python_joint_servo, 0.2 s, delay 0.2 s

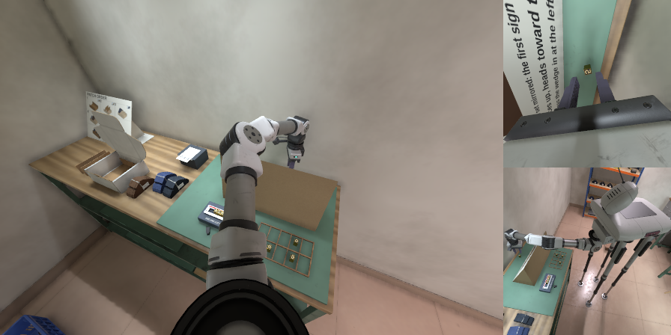R joints 2 105 123 59 59 72 -130, 831 -291 914, -1 1 -100, 98 -20 -1, 32. Torso joints 682. Base. Head -9 43. Camera 252 -12 1479, 72 -11 -68, -15 -99 0
arm.servo_j([0.035, 1.831, 2.153, 1.030, 1.021, 1.252, -2.267])
arm.gripper.move(0.032)
torso.move(0.682)
base.move(0.000, 0.000, 0.000)
head.move(-0.150, 0.749)

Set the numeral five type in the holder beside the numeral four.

arm.servo_j([0.036, 1.818, 2.159, 1.030, 1.031, 1.235, -2.269])
